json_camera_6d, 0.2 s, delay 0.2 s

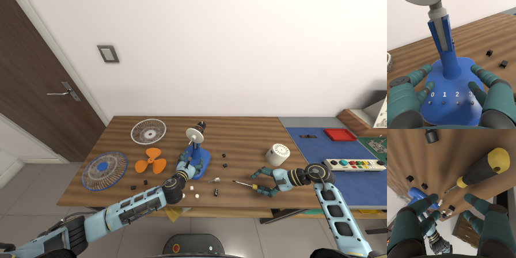R 299 246 596, -63 39 67, 26 92 -30, 45, tips 19 -31 131, 19 30 131, -19 31 131, -19 -30 131. L -4 157 669, 33 -31 89, 89 42 -18, 69, tips 18 42 131, 19 -43 131, -19 -42 131, -19 41 131. Base. Head 0 47. Camera 681, 0 -68 -73
{"right": {"position": [0.299, 0.246, 0.596], "rotation": [0.733, 0.015, 0.680, 0.256, 0.920, -0.297], "gripper": 0.045, "thumb": [0.019, -0.031, 0.131], "index": [0.019, 0.030, 0.131], "middle": [-0.019, 0.031, 0.131], "ring": [-0.019, -0.030, 0.131]}, "left": {"position": [-0.004, 0.157, 0.669], "rotation": [0.322, -0.853, -0.410, 0.888, 0.422, -0.182], "gripper": 0.069, "thumb": [0.018, 0.042, 0.131], "index": [0.019, -0.043, 0.131], "middle": [-0.019, -0.042, 0.131], "ring": [-0.019, 0.041, 0.131]}, "base": [0.000, 0.000, 0.000], "head": [-0.001, 0.819]}

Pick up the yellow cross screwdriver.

{"right": {"position": [0.337, 0.251, 0.587], "rotation": [0.661, 0.644, 0.384, -0.307, 0.700, -0.645], "gripper": 0.046, "thumb": [0.019, -0.031, 0.131], "index": [0.019, 0.031, 0.131], "middle": [-0.019, 0.031, 0.131], "ring": [-0.019, -0.030, 0.131]}, "left": {"position": [-0.004, 0.157, 0.669], "rotation": [0.322, -0.853, -0.410, 0.888, 0.422, -0.181], "gripper": 0.068, "thumb": [0.018, 0.042, 0.131], "index": [0.019, -0.042, 0.131], "middle": [-0.019, -0.042, 0.131], "ring": [-0.019, 0.042, 0.131]}, "base": [0.000, 0.000, 0.000], "head": [-0.002, 0.819]}
